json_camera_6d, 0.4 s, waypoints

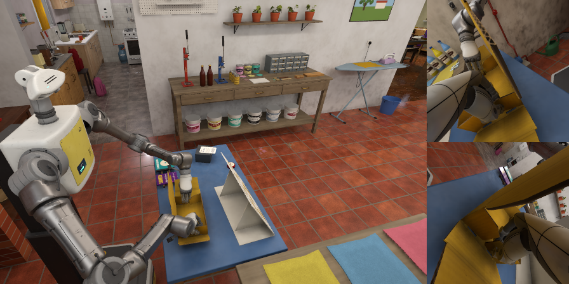R -80 444 1177, 42 70 57, -22 -53 82, 0, tips 17 42 134, 25 57 136, 6 56 136, -12 54 131. L -168 326 1335, -5 85 53, -20 -53 83, 2, tips 18 -45 132, 20 -64 132, 5 -62 136, -11 -41 120. Base. Camera 1821, 0 -84 -54
{"right": {"position": [-0.080, 0.444, 1.177], "rotation": [-0.879, 0.473, 0.068, -0.221, -0.530, 0.819], "gripper": 0.000, "thumb": [0.017, 0.042, 0.134], "index": [0.025, 0.057, 0.136], "middle": [0.006, 0.056, 0.136], "ring": [-0.012, 0.054, 0.131]}, "left": {"position": [-0.168, 0.326, 1.335], "rotation": [-0.978, 0.065, -0.196, -0.201, -0.526, 0.827], "gripper": 0.002, "thumb": [0.018, -0.045, 0.132], "index": [0.020, -0.064, 0.132], "middle": [0.005, -0.062, 0.136], "ring": [-0.011, -0.041, 0.120]}, "base": [0.000, 0.000, 0.000]}

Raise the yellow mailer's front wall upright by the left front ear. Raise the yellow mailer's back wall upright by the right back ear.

{"right": {"position": [-0.080, 0.446, 1.177], "rotation": [-0.877, 0.476, 0.069, -0.222, -0.527, 0.820], "gripper": 0.000, "thumb": [0.011, 0.057, 0.128], "index": [0.023, 0.046, 0.132], "middle": [0.006, 0.054, 0.135], "ring": [-0.011, 0.053, 0.130]}, "left": {"position": [-0.179, 0.320, 1.331], "rotation": [-0.979, 0.078, -0.191, -0.203, -0.532, 0.822], "gripper": 0.000, "thumb": [0.021, -0.058, 0.127], "index": [0.020, -0.064, 0.132], "middle": [0.005, -0.054, 0.133], "ring": [-0.011, -0.041, 0.121]}, "base": [0.000, 0.000, 0.000]}
